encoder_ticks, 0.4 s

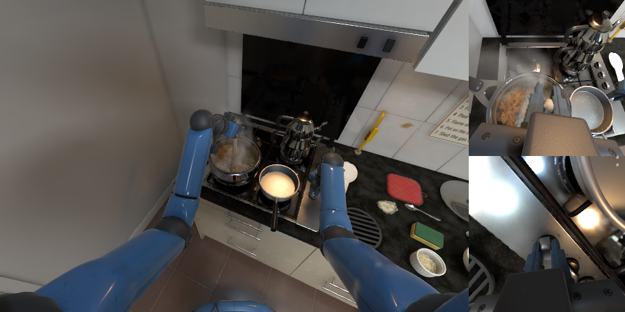R joints 16 28 62 0 -89 -141, 580 -359 87, 0 0 -100, 82 57 0, 16. L joints -14 32 92 20 -78 -22, 703 -16 367, 59 -49 -64, -64 -77 0, 14. Torso joints 839. Base. Head 0 50. Camera 107 -1 911, 64 0 -77, 0 -100 0
2229,2366,2749,2048,1030,446,16,1888,2410,3095,2273,1166,1802,14,839,0,0,2048,2049,2617

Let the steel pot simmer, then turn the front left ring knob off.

2228,2366,2750,2049,1031,446,0,1878,2444,3032,2271,1197,1802,0,839,0,0,2048,2051,2616
